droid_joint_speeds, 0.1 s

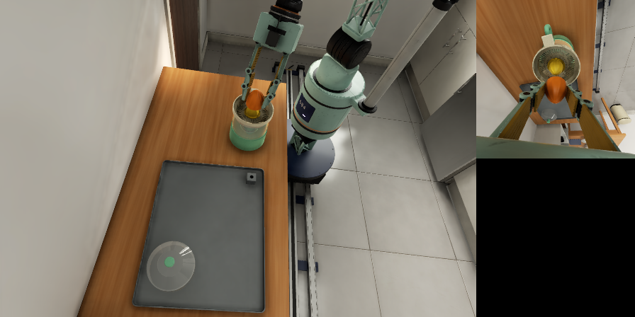R joints -8 2 130 30 27 -54, 599 154 256, 36 28 -89, -61 80 0, 56. Torso joints 25. Base. Camera 1009 666 903, -32 -42 -85, -88 46 10

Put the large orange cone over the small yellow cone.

[0.07, -0.01, 0.11, 0.12, -0.06, -0.19, 0.72, 0.000, 0.000, 0.000, 0.00]
